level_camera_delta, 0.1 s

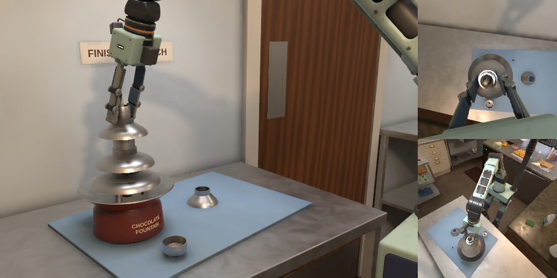R -197 148 879, -28 95 17, 49 -1 87, 48. Base. Camera 444, 0 24 97, 100 1 0

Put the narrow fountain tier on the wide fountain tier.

R500507499499500500491 B500500500
